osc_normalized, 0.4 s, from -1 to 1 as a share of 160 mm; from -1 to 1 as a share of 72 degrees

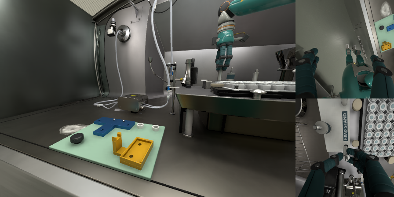R 273 -643 1137, -1 0 -100, -47 88 0, 5, tips 0 -11 145, 12 12 146, -12 10 146. L 397 189 1248, 0 0 -100, 0 -100 0, 126, tips 0 75 145, 12 -74 147, -12 -74 147. Base. Head -45 12. Camera 174 -66 1092, 69 -69 -21, -71 -71 0

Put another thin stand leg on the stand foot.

[-0.005, 0.004, -0.092, 0.012, 0.012, 0.000, 1.00, 0.000, 0.000, 0.000, 0.000, 0.000, 0.000, 0.000, 0.000, 0.000, 0.000, 0.000, 0.000, 0.000, 0.000, 0.000, -1.00, 0.000, 0.000, 0.000, 0.000, 0.000, 0.000, 0.000, 0.000, 0.000, 0.000, 0.000, 0.000, 0.000, 0.000]
